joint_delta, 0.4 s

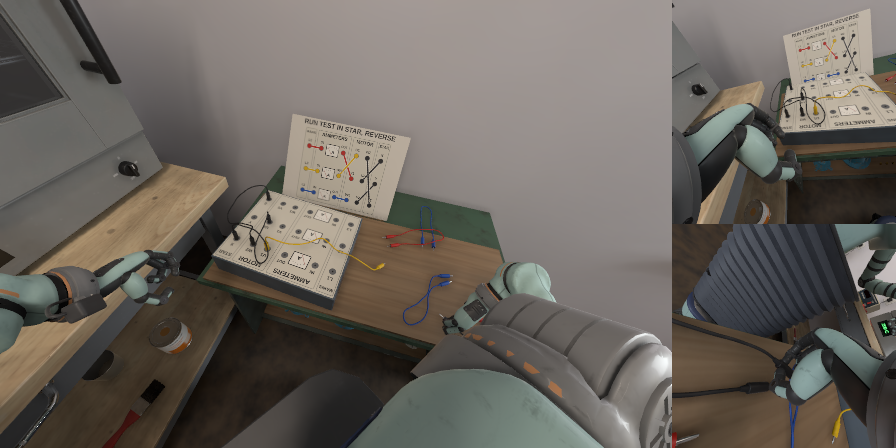R joints -37 22 45 117 133 -133 -72, 98 -441 35, 19 -1 -98, 2 100 0, 1, tips 15 30 90, 15 50 91, 6 37 53. L joints 46 42 -29 126 85 -91 79, 430 47 225, -20 -43 -88, -91 42 0, 11, tips 14 -22 90, 14 -57 92, 6 -36 62. Torso joints 216. Base. Head -36 41. Camera 140 -50 612, 50 -44 -75, -57 -81 9

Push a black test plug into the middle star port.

R635567441462454535596499t500504498i501495498m500500500 L499500500501500500500499t500500500i500500500m500500500 B500500500 E500500
